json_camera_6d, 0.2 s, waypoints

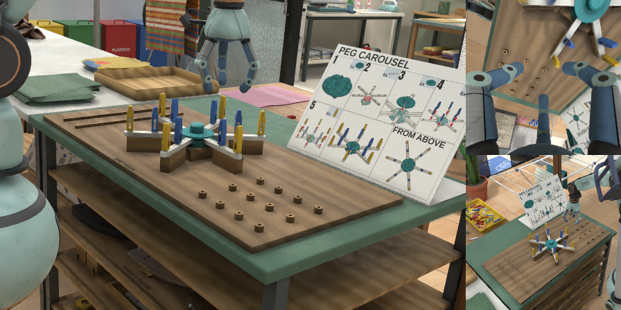R -16 -145 1175, -5 93 36, 78 -18 59, 63, tips 0 -40 146, 34 20 147, -34 20 147. Base. Camera 1302, 8 -94 -32
{"arm": {"position": [-0.016, -0.145, 1.175], "rotation": [-0.619, -0.312, 0.720, 0.783, -0.184, 0.594], "gripper": 0.063, "thumb": [0.000, -0.040, 0.146], "index": [0.034, 0.020, 0.147], "middle": [-0.034, 0.020, 0.147]}, "base": [0.000, 0.000, 0.000]}

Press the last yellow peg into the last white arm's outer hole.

{"arm": {"position": [-0.049, -0.167, 1.139], "rotation": [-0.620, -0.303, 0.724, 0.782, -0.162, 0.602], "gripper": 0.066, "thumb": [0.000, -0.041, 0.146], "index": [0.035, 0.021, 0.147], "middle": [-0.035, 0.021, 0.147]}, "base": [0.000, 0.000, 0.000]}
